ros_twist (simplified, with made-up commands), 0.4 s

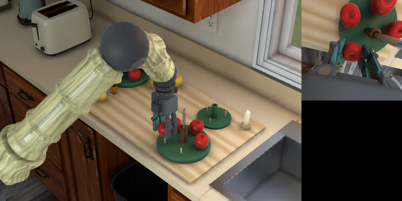R 659 -396 1012, 0 0 -100, -25 -97 0, 48. Camera -479 -1105 2112, 67 45 -59, 55 -84 -2

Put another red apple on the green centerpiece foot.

twist: {linear: {x: 0.002, y: 0.000, z: -0.058}, angular: {x: 0.00, y: 0.00, z: 0.00}}
gripper: {position: 0.038}
